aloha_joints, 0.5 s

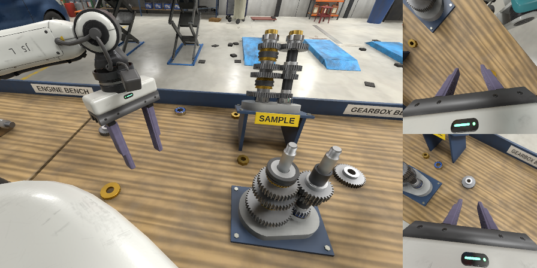R joints 96 50 -87 88 -77 64 -17, 593 -175 146, 33 45 -83, 81 -58 0, 47. L joints 51 98 -36 128 -70 94 -59, 293 364 125, 0 -15 -99, -100 5 0, 65. Torso joints 316. Base. Head 40 40. Camera 135 55 455, 58 49 -64, 65 -76 0
[0.886, 1.710, -0.637, 2.237, -1.216, 1.633, -1.025, 0.51, 1.668, 0.864, -1.524, 1.540, -1.346, 1.123, -0.298, 0.36, 0.316, 0.000, 0.000, 0.000, 0.701, 0.701]

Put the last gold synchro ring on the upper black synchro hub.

[1.227, 1.919, -1.095, 2.193, -1.211, 1.577, -1.197, 0.51, 1.668, 0.864, -1.524, 1.540, -1.347, 1.123, -0.298, 0.36, 0.316, 0.000, 0.000, 0.000, 0.701, 0.701]
